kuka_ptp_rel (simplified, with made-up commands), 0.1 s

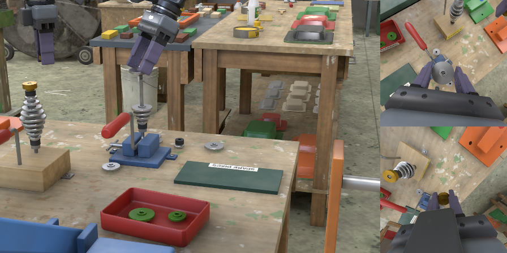R joints 102 62 -125 127 -67 -9 -161, 346 -303 232, 0 0 -100, -73 -68 0, 27. L joints 71 10 -101 119 -68 -49 -37, 319 -84 221, 35 -36 -87, -71 -70 0, 54. Torso joints 628. Base. Camera 1508 345 513, -91 -24 -33, -25 97 0

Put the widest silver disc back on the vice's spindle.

R: GRIP(0.0)
L: PTP_REL {A1 -0.36, A2 0.09, A3 -0.39, A4 -0.31, A5 0.82, A6 -0.37, A7 -0.79}
L: GRIP(44.2)
